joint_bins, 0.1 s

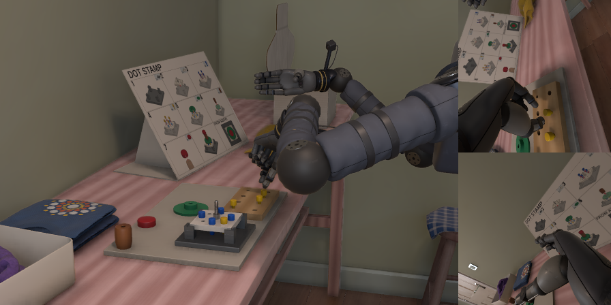R joints 25 25 10 100 -93 60 -131, 597 -226 260, 14 99 5, 99 -14 -3, 96, tips 15 -12 123, 21 106 124, 4 106 125, -13 107 122, -28 104 102. L joints 66 44 -75 123 43 -69 16, 506 93 72, 31 21 -93, -57 82 0, 9, tips 15 -29 124, 15 -64 126, 7 -43 74, -10 -40 66, -21 -39 59. Torso joints 680. Base. Camera -49 1543 562, 39 -88 -26, -91 -41 0

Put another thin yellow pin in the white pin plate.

128 128 128 128 128 128 128 255 128 128 128 128 128 128 128 128 128 128 128 128 128 128 128 127 128 127 128 127 130 127 25 128 128 128 128 128 128 128 128 128 128 128 128 128 128 128 128 128 128 128
